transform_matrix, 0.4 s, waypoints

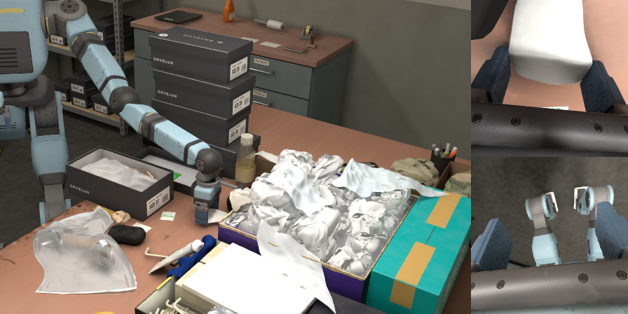R 509 45 244, 0 0 -100, 0 -100 0, 94. L 724 655 23, 1 -1 -100, 85 -53 1, 80. Camera 2137 364 963, -86 23 -46, 23 97 4
right matrix: 1.000 0.000 0.000 0.509 0.000 -1.000 0.000 0.045 0.000 0.000 -1.000 0.244; gripper: 0.094
left matrix: 0.534 0.846 0.007 0.724 0.846 -0.533 -0.008 0.655 -0.003 0.010 -1.000 0.023; gripper: 0.080

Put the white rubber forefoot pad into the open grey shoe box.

right matrix: 1.000 0.000 0.000 0.509 0.000 -1.000 0.000 0.045 0.000 0.000 -1.000 0.243
left matrix: 0.471 0.882 0.009 0.724 0.882 -0.471 -0.027 0.628 -0.020 0.020 -1.000 0.111; gripper: 0.075
